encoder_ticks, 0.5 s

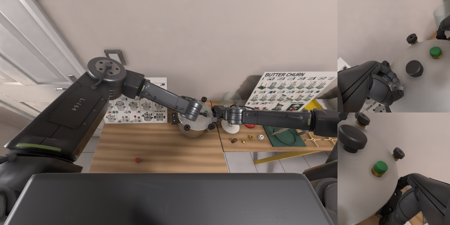R joints 80 65 -122 115 18 -45 90, 460 -275 104, 1 0 -100, 100 2 1, 66, tips 12 0 104, 19 78 105, 5 78 106, -9 36 47, -18 35 42. L joints 87 -1 -116 98 45 -77 114, 451 -97 159, 0 1 -100, -100 0 0, 15, tips 16 -26 104, 21 -54 105, 5 -53 104, -8 -36 47, -18 -35 42. Torso joints 886. Base. Head 0 58. Camera 122 -2 692, 53 0 -85, 0 -100 0
2960,2784,658,3361,2252,1537,3071,66,12,0,104,19,78,105,5,78,106,-9,36,47,-18,35,42,3032,2035,725,3159,2563,1177,3347,15,16,-26,104,21,-54,105,5,-53,104,-8,-36,47,-18,-35,42,886,0,0,2048,2047,2708

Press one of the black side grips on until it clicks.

2960,2783,658,3359,2255,1538,3070,51,16,36,100,18,60,105,5,63,103,-9,36,47,-18,35,42,3040,2056,718,3176,2539,1232,3295,1,16,-61,85,18,-36,98,5,-38,97,-8,-36,46,-18,-35,42,886,0,0,2048,2047,2708
